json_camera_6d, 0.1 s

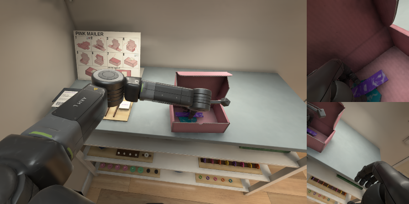R 446 158 344, 3 64 77, 22 -75 62, 44, tips 15 17 124, 21 77 126, 4 76 125, -12 77 122, -27 79 109. L 178 57 680, 1 70 71, -3 71 -70, 14, tips 15 -26 124, 15 -65 126, 7 -45 63, -10 -43 56, -22 -42 50. Base. Head 23 44. Camera 1412, -1 -70 -71
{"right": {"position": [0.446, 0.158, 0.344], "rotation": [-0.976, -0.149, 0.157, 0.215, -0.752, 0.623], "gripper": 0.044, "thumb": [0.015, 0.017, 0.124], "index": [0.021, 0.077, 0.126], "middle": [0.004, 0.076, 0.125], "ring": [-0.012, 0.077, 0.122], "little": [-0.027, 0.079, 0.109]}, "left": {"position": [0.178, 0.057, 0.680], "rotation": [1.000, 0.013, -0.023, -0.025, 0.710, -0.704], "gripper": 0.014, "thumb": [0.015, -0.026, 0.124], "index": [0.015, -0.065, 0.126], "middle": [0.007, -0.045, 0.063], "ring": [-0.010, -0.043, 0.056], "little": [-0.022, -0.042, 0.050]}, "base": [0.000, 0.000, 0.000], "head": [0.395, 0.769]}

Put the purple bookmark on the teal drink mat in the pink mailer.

{"right": {"position": [0.446, 0.158, 0.344], "rotation": [-0.976, -0.148, 0.158, 0.215, -0.752, 0.623], "gripper": 0.045, "thumb": [0.015, 0.017, 0.124], "index": [0.021, 0.077, 0.126], "middle": [0.004, 0.076, 0.125], "ring": [-0.012, 0.076, 0.121], "little": [-0.027, 0.079, 0.109]}, "left": {"position": [0.177, 0.058, 0.680], "rotation": [1.000, 0.012, -0.023, -0.025, 0.710, -0.703], "gripper": 0.015, "thumb": [0.015, -0.026, 0.124], "index": [0.015, -0.067, 0.126], "middle": [0.007, -0.045, 0.062], "ring": [-0.010, -0.044, 0.056], "little": [-0.021, -0.042, 0.050]}, "base": [0.000, 0.000, 0.000], "head": [0.395, 0.769]}
